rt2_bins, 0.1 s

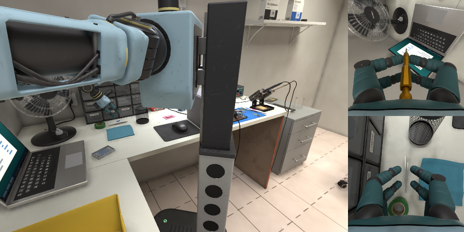R 478 -319 825, -38 -37 -85, -69 72 -1, 16, tips 19 -16 131, 19 16 131, -19 17 131, -19 -17 131. L 461 202 1099, 55 -42 -72, -58 43 -69, 4, tips 19 10 109, 19 -10 109, -19 -6 107, -19 6 106. Base. Camera -84 567 1214, 20 -90 -39, -98 -21 -2

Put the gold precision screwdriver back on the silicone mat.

0 128 128 128 128 128 128 217 128 128 128 128 128 128 128 128 128 128 129 128 128 128 128 128 128 128 255 128 128 128 128 128 128 128 128 128 128 128 128 128 128 128
